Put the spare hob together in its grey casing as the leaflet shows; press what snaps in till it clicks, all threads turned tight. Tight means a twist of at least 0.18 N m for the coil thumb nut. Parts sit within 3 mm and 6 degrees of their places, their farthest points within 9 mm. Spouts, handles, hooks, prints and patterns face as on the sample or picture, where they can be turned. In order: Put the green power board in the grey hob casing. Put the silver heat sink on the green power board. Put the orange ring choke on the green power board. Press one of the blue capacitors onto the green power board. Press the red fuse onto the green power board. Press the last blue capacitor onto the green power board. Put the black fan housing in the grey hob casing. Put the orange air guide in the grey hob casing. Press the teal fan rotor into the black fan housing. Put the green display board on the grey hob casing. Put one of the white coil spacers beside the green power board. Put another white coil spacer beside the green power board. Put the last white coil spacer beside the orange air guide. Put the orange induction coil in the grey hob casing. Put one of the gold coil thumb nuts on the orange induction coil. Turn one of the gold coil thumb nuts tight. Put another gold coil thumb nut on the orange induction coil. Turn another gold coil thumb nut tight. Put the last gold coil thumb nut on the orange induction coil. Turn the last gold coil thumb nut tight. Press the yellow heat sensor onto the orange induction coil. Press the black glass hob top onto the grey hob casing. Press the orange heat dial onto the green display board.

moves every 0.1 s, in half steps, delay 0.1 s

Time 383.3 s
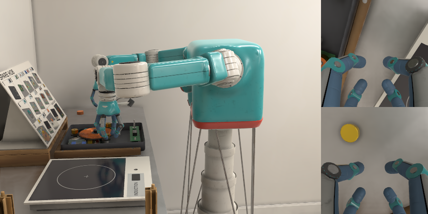C513 R424599686500600500531500405043t500472623i528500623m500528623r472500623e491547715 L452596552500600500596500471036t500525623i525500623m500475623r476500623e480536486

R483496576500494500500
R489496556500494502500
R494496534
R497496515
R500498502502500500500
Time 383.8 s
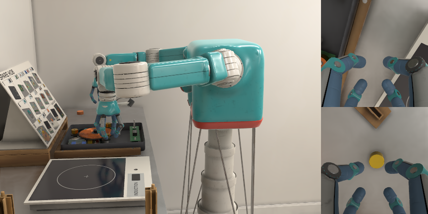C513 R420599702500600499536500407043t500472623i528500623m500528623r472500623e492545717 L452596552500600500596500471036t500525623i525500623m500475623r476500623e480536486

hold
hold
R502496500
R502498500
R501512498
R503530497
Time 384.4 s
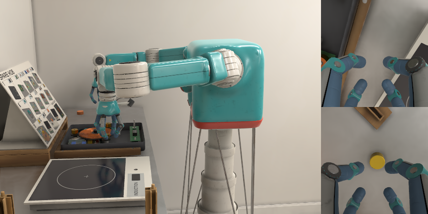C513 R420599702500600500536500407043t500472623i528500623m500528623r472500623e492545717 L452596552500600500596500471036t500525623i525500623m500475623r476500623e480536486

R507546496500502500500
R507552494
R505548497
R504540499
R502530500
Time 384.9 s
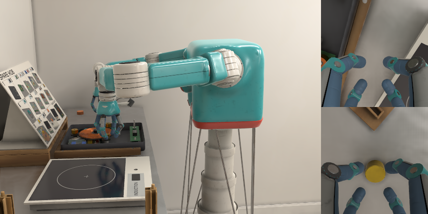C513 R421612701500600500535500406043t500472623i528500623m500528623r472500623e492550715 L452596552500600500596500471036t500525623i525500623m500475623r476500623e480536486

R502520500
R502508500
hold
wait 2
Rt500504500i495500500m500495500r505500500
hold
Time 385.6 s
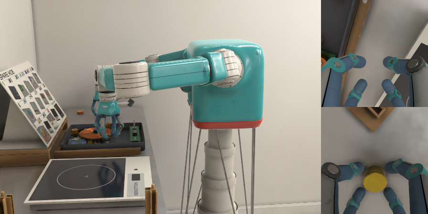C513 R421616701500600500535500406043t500472623i528500623m500528623r472500623e492553715 L452596552500600500596500471036t500525623i525500623m500475623r476500623e480536486

Rt500504500i495500500m500495500
Rt500504500i495500500m500495500r505500500
Rt500504500i495500500m500495500r505500500
Rt500504500i495500500m500495500r505500500
Rt500501500i498500499m500499499r501500499
